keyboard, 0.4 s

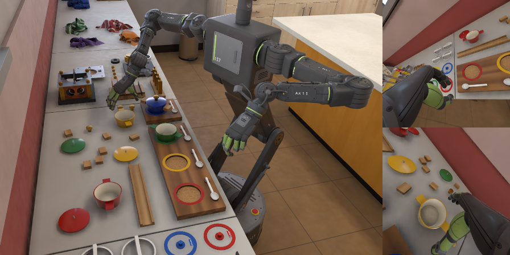R -286 841 1422, 1 100 1, -77 1 -64, 96, tips 15 -22 118, 21 116 119, 4 117 119, -12 117 116, -29 114 95. L 175 706 916, 0 100 0, 75 0 66, 23, tips 15 -28 124, 24 -66 126, 6 -65 125, -10 -40 66, -21 -39 59. Base. Camera 936, 2 56 83, 100 -4 0

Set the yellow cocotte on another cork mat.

R> d3 f34 s29 e1 j1 L> x1
